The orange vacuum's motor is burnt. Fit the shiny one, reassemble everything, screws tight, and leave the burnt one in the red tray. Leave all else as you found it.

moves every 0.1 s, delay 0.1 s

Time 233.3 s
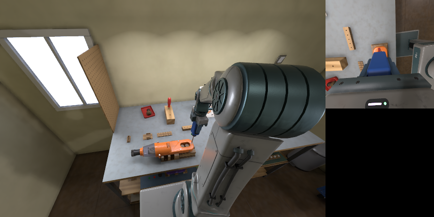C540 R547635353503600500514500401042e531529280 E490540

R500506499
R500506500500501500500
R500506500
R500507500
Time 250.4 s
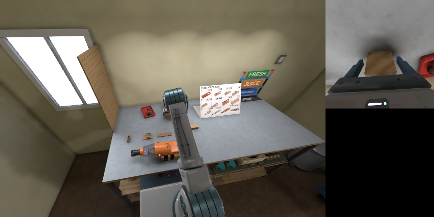C541 R513687440496592539401500490099e511578348 E490540

R500501499
hold
hold
hold
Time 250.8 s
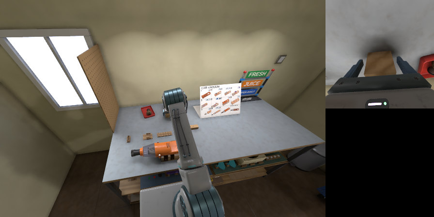C541 R513688440496592539400500490099e511578348 E490540

R501493494498500500500
R501486487495500500500
R502476477493500499500
R503470469491500499500
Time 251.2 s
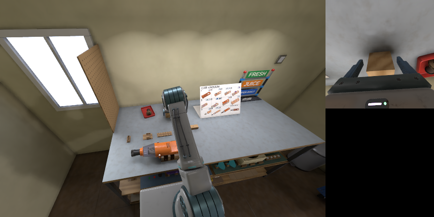C541 R513682434497594533401500490099e509573344 E490540

R504465461490500499500
R505464456491500499503
R505465453492501499500
R506466451493501500504
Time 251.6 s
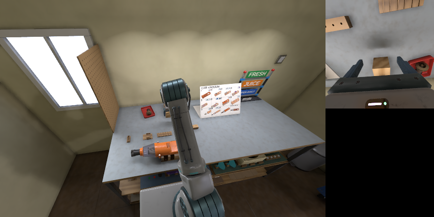C541 R515665414498598521400500491105e509558332 E490540

R506467451493500500500
R506468451493500499500
R506468451493500499500
R505468451493500499504
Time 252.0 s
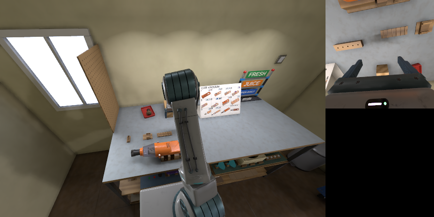C541 R518651393499599512400500490109e512544316 E490540

R506467451493500499500
R506468452493500500500
R505471456494500500500
R505475462495500499500
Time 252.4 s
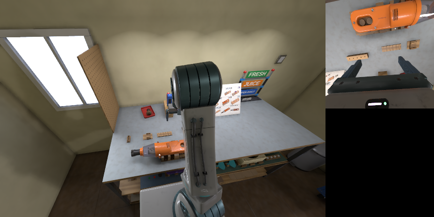C541 R520638374500600504400500490108e517534298 E490540

R503482473496500499500
R502489483497500500500
R501495492498500500500
hold
